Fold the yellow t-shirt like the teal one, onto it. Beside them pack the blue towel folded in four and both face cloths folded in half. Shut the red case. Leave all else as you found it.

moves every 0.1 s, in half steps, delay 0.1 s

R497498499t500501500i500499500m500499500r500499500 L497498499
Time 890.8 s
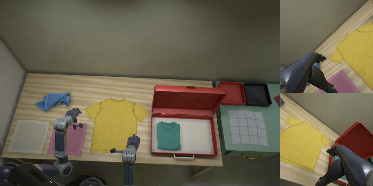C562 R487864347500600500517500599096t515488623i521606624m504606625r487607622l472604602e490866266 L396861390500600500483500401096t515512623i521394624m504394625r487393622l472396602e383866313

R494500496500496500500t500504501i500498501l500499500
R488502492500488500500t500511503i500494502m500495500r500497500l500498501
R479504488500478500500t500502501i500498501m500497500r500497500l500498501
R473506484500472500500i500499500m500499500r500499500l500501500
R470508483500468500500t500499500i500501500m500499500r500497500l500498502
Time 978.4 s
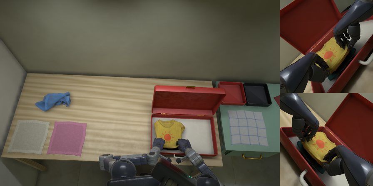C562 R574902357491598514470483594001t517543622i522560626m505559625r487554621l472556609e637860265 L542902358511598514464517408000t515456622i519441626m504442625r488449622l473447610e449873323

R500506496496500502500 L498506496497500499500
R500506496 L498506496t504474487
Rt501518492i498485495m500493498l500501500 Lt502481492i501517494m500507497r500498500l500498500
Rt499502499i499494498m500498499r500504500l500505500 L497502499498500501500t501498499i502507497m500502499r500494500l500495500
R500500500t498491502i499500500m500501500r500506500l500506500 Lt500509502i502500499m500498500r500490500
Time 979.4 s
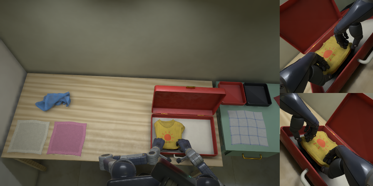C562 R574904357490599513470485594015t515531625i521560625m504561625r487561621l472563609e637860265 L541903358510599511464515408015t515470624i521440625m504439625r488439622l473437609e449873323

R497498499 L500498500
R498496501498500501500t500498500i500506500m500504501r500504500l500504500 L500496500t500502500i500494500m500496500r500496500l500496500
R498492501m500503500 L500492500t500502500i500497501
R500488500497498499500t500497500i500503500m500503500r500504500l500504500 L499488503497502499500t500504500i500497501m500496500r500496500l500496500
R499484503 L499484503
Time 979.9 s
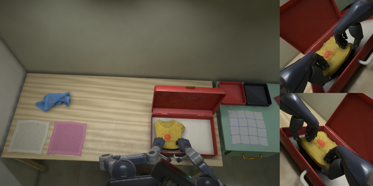C562 R574902357489599512470486594023t515528625i521567625m504566625r487566621l472568609e637860266 L542902358511599511464514408022t515471624i521433625m504435625r488434622l473433609e449873323

R498480505 L499480503497500499500
R499472507498500501500 L500472504
R500464509496500500500 L500464509496500502500
R501458513496500500500 L500458515496500502500
R500456515497500499500t500501500i500499500r500499500l500499500 L499456518496500500500t500499500i500501500r500502500l500502500
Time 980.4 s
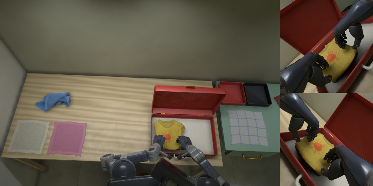C562 R574895359490599509469488594026t515526625i521567625m504567625r487568621l472570609e639859271 L542895361510599508463511408026t515474624i521432626m504432625r488432622l473430609e452874324

R500458520497498497500 L496458520496502502500m500501500r500500499l500501500
R504462522496498495500i500499500m500499500 L495462522497504503500m500499500r500501500
R514464526496496495500 L489464529496504506500t501495499i500503499m500501500
R523464531495494494500t500502500r500499500l500499500 L480466533497506508500t500499500i500501500m500502500r500501500l500501500
R533466538497494493500t500501500i500499500m500499500 L471466538496506506500t500497500i500502500m500501500
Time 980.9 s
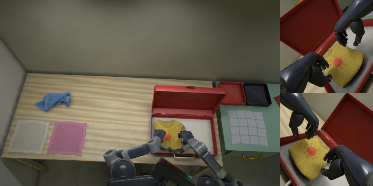C562 R576885365492600505467493594024t515527625i521566625m504566625r487567621l472569609e642856284 L540885366508600504461507408024t515472624i521434625m504432625r488433622l473431609e457873330

R539468541497494493500t500501500r500498500l500498500 L467466542496506506500t500500501m500502500r500501500
R541470541497494493500t501505499i500497500m500499500 L463470544496506506500t500497499m500501500e478468534
R541472536497496495500t500501500i500499500 L464474541496504506500t500501500m500502500r500501500l500501500
R534480530498496496500m500499500 L470480534498502505500t500501500
R524486522498498496500 L478486524500502504500
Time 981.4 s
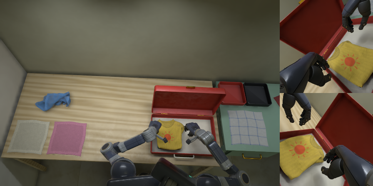C562 R587877377498600501462499592019t515530624i521564625m504565625r487565621l472567610e647846294 L531877379501600500456500410019t515470624i521436625m504436625r488435622l472433609e453866339

R513492509 L487492510501502502500
hold
hold
L499500498
hold
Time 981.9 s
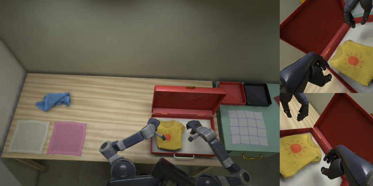C562 R590875379500600500461500592020t515529625i521565625m504564625r487565621l472567610e648844296 L529875381500600500455500411019t515471624i521436625m504436625r488435622l472433609e452864340

hold
R501502502501492502500i500499500r500499500 L495500503500508500500t500502500i500498500m500498500r500499500l500499500
R504504505503484505500t500501500l501498500 L491502509500516500500t500504500i500496500m500495500r500496500l500496500
R510506508503478507500t500506499i500498500m500499500 L484502514500522500500
R511510510502474510500t500502500i500498500m500498500r500498500l500498500 L482504517500528500500t500504500i500496500m500496500r500496500l500496500
R511512510503470512500t500504499m500499500 L482508517499532498500t500504500i500496500m500497500r500497500l500496500
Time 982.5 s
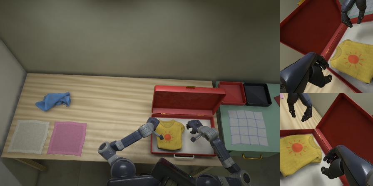C562 R591876380496600501452497588018t515531624i521563625m504564625r487564621l473566609e648844294 L527876383500600500445500416026t515474624i521433625m504432625r488432622l472430609e449864339

R511514510505470511500t500499500i500499500m500498500l500499500 L482510517499532498500t500504500i500496500m500497500r500496500l500496500e473490488
R510514511505470511500t500503499i500498499 L483510515502532499500t500504500i500496500m500496500r500496500l500496500e474488492
R509516509504470509500t500500501i500498500m500498500r500498500l500498500 L484512514502532499500t500504500i500496500m500496500r500496500l500496500
R509516509504470509500t500503500i500498500m500499500 L486514513500532500500t500504500i500496500m500496500r500496500l500496500
R509518509505470511500t500500501m500498500l500498500e491506519 L488514512500532500500t500504500i500496500m500496500r500496500l500497500
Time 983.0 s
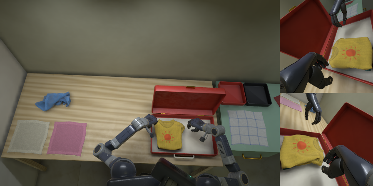C562 R594881384486599502430489571012t515534624i521561625m504561625r487562621l472564609e646848295 L522879388500600500423500436038t515479624i521426625m504426625r488426622l472424610e442862336

R506520508505470511500t500503499i500499500 L492514510500532500500t500505500i500496500m500496500r500496500l500496500
R504518509505472511500t500499500i500501500m501500500r500499500l500499500 L492516510500532500500m500497500r500497500
R502520508507472510500t500499500i500499500m500499500 L493518510500530500500t500505500i500496500m500496500r500496500l500496500
R503520507510472511500i500501500m500501500r500498500l500499500 L495518509502528499500l500497500
R503522507510472511500t500504499i500498500m500499500 L497520508502528499500t500504500i500495500m500496500r500495500l500496500
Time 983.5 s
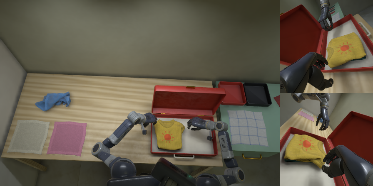C562 R595886387475597501415477548010t515535624i521560625m504560625r487560621l472562609e643850301 L520883392500600499407500462050t515486624i521421625m504421625r488420622l472418610e440859337

R503526507510472511500t500502500i500498500m500497500r500498500l500498500 L497522508500528500500t501503500m500497500l500497500
R503528507511472510500t500504499m500498500 L497526508500528500500t501505500i500496500m500495500r500495500l501498500
R503528507511472510500t500500501i500498500m500498500 L496528506500528500500t500503500r500497500l501497500
R503528505510474511500t500502499 L497526503500526500500t500504500i500496500m500496500r500496500l501497499
R502526504509478509500t500499501m500499500r500499500l500499500 L497524503500524500500t500503500m500497500l500497499
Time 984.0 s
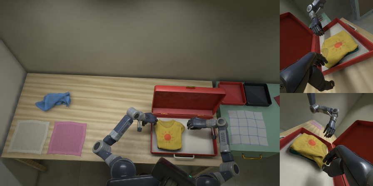C562 R596893389464593502409464522004t515538624i521557625m504558625r487558621l472560609e637852310 L520890394500600500401500488062t515492624i521415625m504414625r487413622l473412610e442858340

R501518502507482506500t500503499i500498499 L499518503500518500500t500503500i500497500m500497500r500498500l500497499e504490514
R500512500504488505500t500498501i500501500 L498512501500512500500r500499500l500499500
R500506500502494504500t500499500i500500501 L497506499
L499502498500502500500l500499500
Ri500499500 Ll500499500
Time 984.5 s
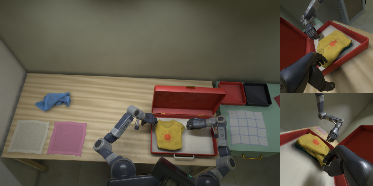C562 R596898390457590501410457507004t515538624i521557625m504557625r487557621l472559609e633851317 L519895395500600500400500503069t515495624i521411625m504411625r487411622l473409609e443857343

hold
hold
R501502497 L498504496
R501506497 L498508496
R501508497 L497510497
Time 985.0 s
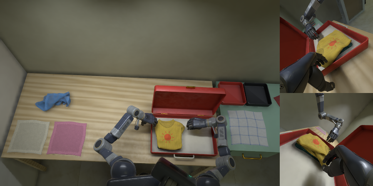C562 R596898390458591501410458507004t515537624i521556625m504557625r487557621l472559609e633851318 L519896395500600499400500503070t515495624i521411625m504410625r487411622l473408608e443857343

R503508497 L497510499
R503508497 L497510499
R501508497 L498510496
R501506497 L498510496
R501506497 L497510499
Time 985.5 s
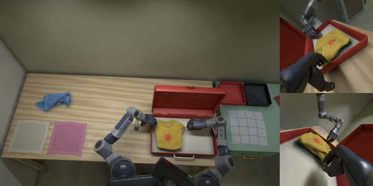C562 R597901390458591501410458507004t515537624i521556625m504557625r487557621l472559609e632851318 L519899395500600499400500503070t515495624i521411625m504410625r487411622l473408608e444858342

R501508497 L497510499
R501508497 L497510497
R501506497 L497510499
R501506497 L499510498
R501508497 L499510498
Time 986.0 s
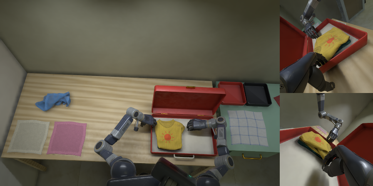C562 R598903390458591501410458507004t515537624i521556625m504557625r487557621l472559609e632852319 L518902395500600499400500503070t515495624i521411625m504410625r487411622l473408608e444859340

R499508498 L499510498
R499508498 L499510498
R499506498 L499510498
R499506498 L499510498
R499508498 L499510498
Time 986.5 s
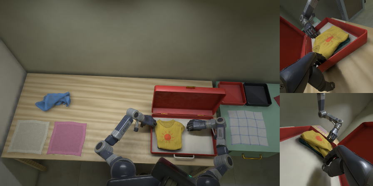C562 R598906390458591501410458507004t515537624i521556625m504557625r487557621l472559609e631852319 L518905395500600499400500503070t515495624i521411625m504410625r487411622l473408608e445860340

R498508496 L499510498
R498506496 L499510498
R499506498 L499510498
R499508498e500494509 L499512498
R497506499e499494507 L499510498
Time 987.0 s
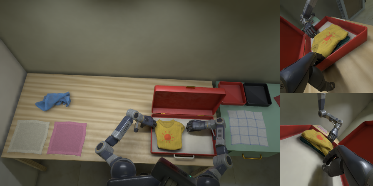C562 R598908390457590501410457507004t515537624i521556625m504557625r487557621l472559609e630852320 L518908395500600499400500503070t515495624i521411625m504410625r487411622l473408608e445862339

R497504499 L501506497
R495502498 L501504497
R492500497 L501502497
R488498497 L504500498
R488498497
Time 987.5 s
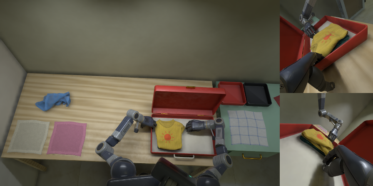C562 R596910390458591501410458507004t515537624i521556625m504557625r487557621l472559609e629852321 L519910395500600499400500503070t515495624i521411625m504410625r487411622l473408608e446862339

R488498499 L504498498
R488498499 L505498497
R486498498 L505498497
R488498497 L505498497
R488498497 L505498497
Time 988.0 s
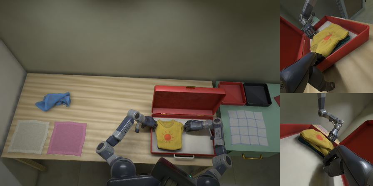C562 R593909390458591501410458507004t515537624i521556625m504557625r487557621l472559609e629853320 L520910395500600499400500503070t515495624i521411625m504411625r487411622l473408608e446862339

R488498499 L506500499
R488498499 L506500499
R488498499 L505498497
R488498499 L505498497m500500501
R488498497 L505498497
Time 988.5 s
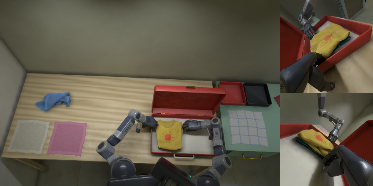C562 R590909390458591501410458507004t515537624i521556625m504557625r487557621l472559609e629854319 L522910395500600499400500503069t515495624i521411625m504411625r487411622l473408608e447862340

R488500497 L505500497
R488500499 L505500497m500499500
R488498499 L505500497m500498500
R486498498 L505498497
R486500498 L507498497m500496500e500492509
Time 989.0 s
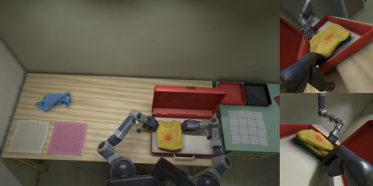C562 R587909390458591501410458507002t515537624i521556625m504553624r487557621l472559609e628855319 L523910395500600500400500503068t515495624i521411625m504414626r487411622l473408608e448862340

R486500498m500505503 L510498498m501494499
R483500497i500501500m500507503 L510498498
R481500498i500503501m499509505 L510498498i499499500m500491500
R481500498m499511505 L512498497m500489500r500498500
R501500497500500500500i501506502m499513506 L499500498500500500500i499497500m500488500
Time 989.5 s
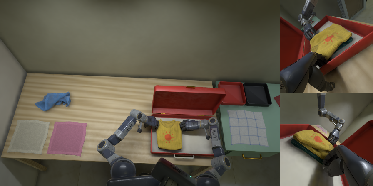C562 R585908391458591501410458507000t515537624i520551624m504549622r487556621l472559609e628856318 L524909395500600500400500503065t515495624i521413626m504417625r488412622l473408608e448861341

R504504498i501508502m499515507r500501501 L497502497m500486500
Ri501507502m499515506 Lm500488500r500498499
R495504498 Li500499500m499489500
Rm499514506
Li501499500m499489500
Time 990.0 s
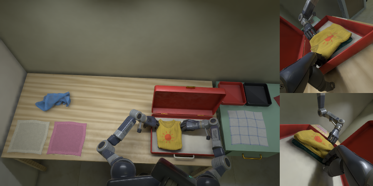C562 R586908391458591502410458507003t515537624i521557625m504554624r487557622l472559609e628856318 L523909395500600500400500502069t515495624i520410626m504412625r488410621l473408608e448861341

Rm499514505 Lr500500501
R492504497500498500500m499514505 L505502496500502500500m500488499
R496504495500496500500i500503501 L502502495i500499499
R498504496 L499500494500504500500
R498500496m500514505 L500496496i500500499m500489500r500501500
R496496495499498498500i500501500 L502492495i500501500
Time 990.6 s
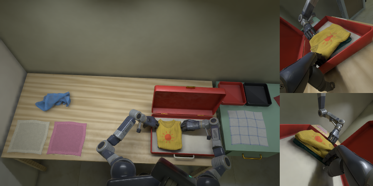C562 R587909390457590501410457506006t515537624i521559626m504557626r487557622l472559609e628856318 L523909395500600500400500504071t515495624i521410625m504409625r488410622l473408608e447862341

R494492496i500498499 L504488494501502502500i500501501
R494492496i500497499m500510503 L505488496
R495492498i500497499m500506502 L504490498m500495500
R493494499m500504502 L504490498m500497500
R495496498m500493498 L504494498m500501500
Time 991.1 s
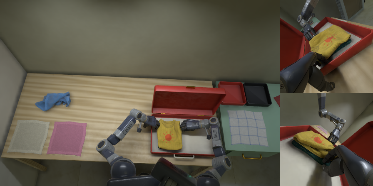C562 R586907390458591501409458506009t515537624i521557625m504567629r487557622l472559609e629855318 L524907395500600500400500504074t515495624i521411626m504403625r488410622l473408608e447861342

R493496499m500490496 L505496497m500503500
R492496497 L505498497m500505500
R490498498m500496498 L507498497m500505500
R488498499 L508498498m500504500
R487498500 L508498498m500503500
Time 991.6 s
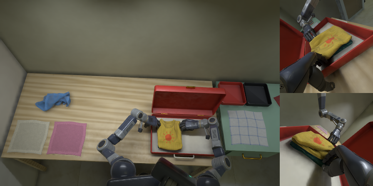C562 R584906390458591501409458506004t515537624i521556625m504557625r487557622l472559609e628856318 L525906395500600500400500504071t515496624i521411626m504409625r488410622l473408608e448860342

R488498497 L508500498
R488498497 L507500497
R488498499 L507498497
R486498498t500501500 L509498496
R486500498 L508500498
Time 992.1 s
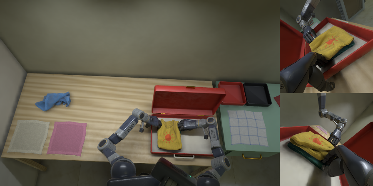C562 R581906390458591501409458506005t515536624i521556625m504556625r487557622l472559609e628856318 L528906394500600500400500505069t515496624i521411626m504412625r488411622l473408608e449860343

R488500497t500502500 L508500498m500498500
R488500497 L508500498
R486500498 L508500498
R487500500 L506498499
R488500499t500502500 L505498497m501499500
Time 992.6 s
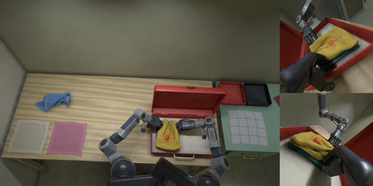C562 R578906390458591501409458506005t515537625i521556625m504556625r487557622l472559609e627857317 L530906394500600500400500504069t515496624i521411626m504411625r488411622l473408608e450860344

R491500500 L505500497
R495498498
hold
hold
R499500498t501501499 Lm499499500
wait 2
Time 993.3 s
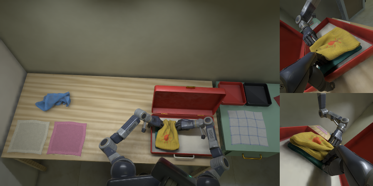C562 R577906390458591501409458506003t515538625i521556625m504556625r487557622l472559609e626858318 L531906394500600500400500504070t515496624i521411626m505410625r488411622l473408608e451860345

hold
hold
hold
Rt501500500 Lm500500501
Rt500499500 Lm500501500
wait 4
Lm500499500
hold
hold
hold
Rt500501501
hold
hold
hold
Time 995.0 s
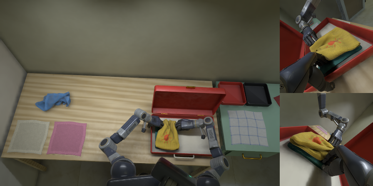C562 R577906390458591501409458506004t515537625i521556625m504556625r487557622l472559609e626858318 L531906394500600500400500505070t515496624i521411626m504411625r488411622l473408608e451860345

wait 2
Rt500500499
hold
R501500497 L497498499
R507498497t499499500 L493498499
R514498498t500499500 L488498499
R520498500e507488506 L487498500
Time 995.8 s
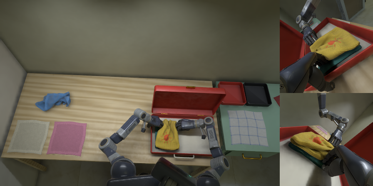C562 R578906390458591501409458506004t515537624i521556625m504556625r487557622l472559609e627858317 L530906395500600500400500504070t515496624i521411626m504410625r488411622l473408608e451860344

R523496498 L482498499
R525494497 L480496500499498498500
R525494497501502502500 L482496499
R525494497 L482494499
R529488495 L479488499
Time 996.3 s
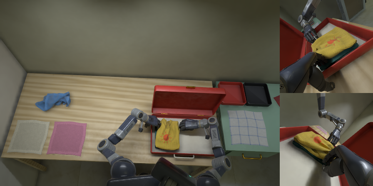C562 R584905390457590501410457506004t515537624i521556625m504556625r487557622l472559609e629856317 L526905395501600500400501504070t515496624i521411626m504410625r488411622l473408608e449861342

R533478496 L479478497e482490499
R532464494 L478464495
R526452490 L479454492
R517450490498506496500t500499500i500502500m500501500r500501500l500502500e525484482 L482450491500494500500t500497500m500501500r500501500l500502501
R506454489494516492500 L484456490500484500500t500492500i500502500m500502500
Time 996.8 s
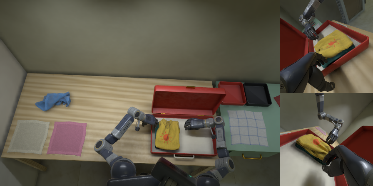C562 R592897389458591502410458507004t515537624i521556625m504556625r487557622l472559609e632853316 L520897394501600500400501503070t515495624i521411626m504410625r488411622l473408608e444859342

R499458487490524489500t500498500i500503500m500503500r500503500l500503500 L486462489500478500500t500498500i500499500m500501500r500503500l500503501
R496460486490528489500t500498500 L488464488500476500500t500492500i500504500m500503500
R496460486492528488500t500497500i500503500m500503500r500503500l501503500 L488466488500476500500t500499500i500502500m500503500r500502500l500502500
R496462486492528488500 L490466487500476500500i500504500m500504500r500503500l500503500
R497464484490528487500t500497500i500503500m500503500r500503500l500503500 L491468485500474500500t500501500i500504500m500505500r500504500l500503500
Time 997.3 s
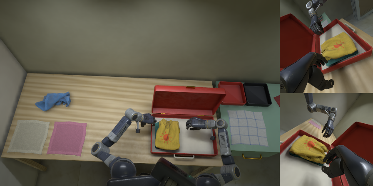C562 R593887387467594503410468529010t515534624i521560625m504560625r487560622l472562609e639853305 L517887392501600500401501484059t515488624i521414626m504414625r488414622l473412610e440859337

R497464484490528487500e523482474 L492470484500474500500t500499500l500502500e486498489
R497466484492526488500t500497500i500502500m500503500r500502500l500502500 L492472484500476500500t500498500i500504500m500504500r500504500l500503500
R497470484493524490500 L495476485500480500500t500493500m500501500
R498476486492520493500i500502500r500502500l500501500 L496482486500484500500t500498500i500503500m500502500
R498482490495516494500l500501500 L498486490500486500500t500495500i500503500m500502500l500501500
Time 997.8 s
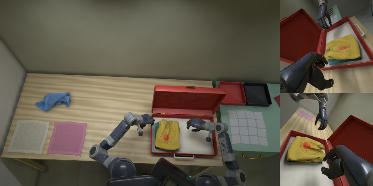C562 R593877382480598502418482555019t515530624i521563625m504564625r487564622l473566609e644849297 L515879388501600500408501461050t515485624i521419626m504419625r488419622l473417609e437859334

R498490492496510495500 L499492494t500501500i500501500m500501500
hold
R499498498500500500500 L498498496500500500500
hold
hold
R477498506501494497500t501502500r500499500l500499500 L501500497
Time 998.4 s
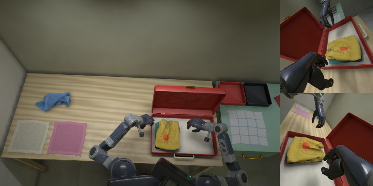C562 R593876381482598501421485560019t515530624i521565625m504564625r487565622l472567609e646847296 L515878387501600500410501456049t515485624i521421626m504420625r488420622l473418609e436859333

R455500517502486495500t501507499i500498500m500498500r500497500l500498500
R435506526501480493500t500501500i499500500m500499500e488482565
R423510529502476490500t501507498i500496499m500498499r500496500l500497500e481478577
R420514528502474490500t500500501i500498500m500497500e472482577
R428516525502474490500t500502500i500499500m500499500r500497500l500496500e464486574
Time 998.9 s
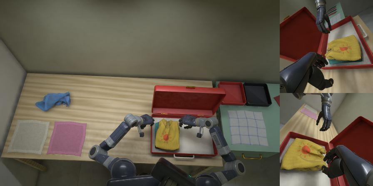C562 R578877387489599499412490546011t516536623i521562625m504562625r487561622l472564610e643844309 L515878387501600500410501456049t515485624i521421626m504420625r488420622l473418609e436860333

R435520521504472489500t501511496i500495498m500497499e462488566
R442522518504472489500t499502500i500497500m500496500r500497500l500497500e460490561
R451524514502474490500i500499501e462490551
R459526510503476492500i500500502e463492544
R465534510502478495500t500498501i500499501m500501501
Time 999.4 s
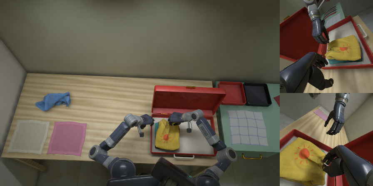C562 R562884393499600499402499522005t515538624i521559625m504557625r487557622l472559610e633841326 L515878387501600500410501456049t515485624i521421626m504420625r488420622l473418609e436859333

R470540507502484499500t501505499i500497499m500499500
R478544504500486500500t500499500i500498499m500500501
R484544503500488500500t500503499i500497499m500498499
R491538500502492499500t501506498i500496499m500498499
R497532499t501509498i500495499m500497499
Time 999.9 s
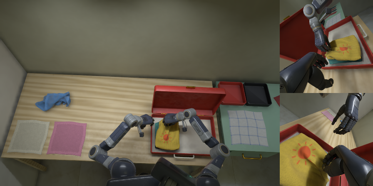C562 R556894395500600499400500508003t515539624i521556625m504557626r487557622l472559610e624843333 L515878387501600500410501456049t515485624i521421626m504420625r488420622l473418609e436859333

R501528497t500504499i500498500m500499500r500495500l500495500
R501524497m500499500r500494500l500494500
R501520497t500501500l500495500
R501516497t500499501i500499500
R501510497t500498501r500499500e499500503
